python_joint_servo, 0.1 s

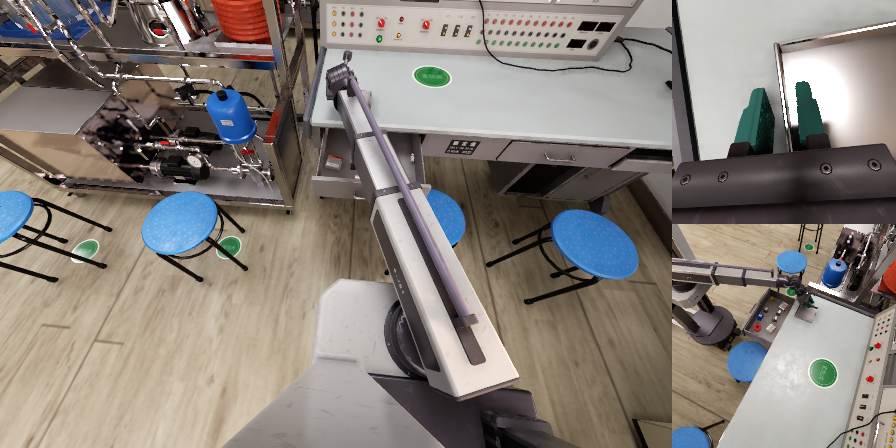R joints -19 145 164 -16 -50 -156, 845 233 30, 68 1 -73, 1 -100 0, 23. Torso joints 474. Camera 19 176 555, 47 4 -88, 9 -100 0
arm.servo_j([-0.333, 0.145, 0.164, -0.284, -0.868, -2.715])
arm.gripper.move(0.023)
torso.move(0.474)

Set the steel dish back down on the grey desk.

arm.servo_j([-0.333, 0.145, 0.164, -0.284, -0.866, -2.714])
arm.gripper.move(0.030)
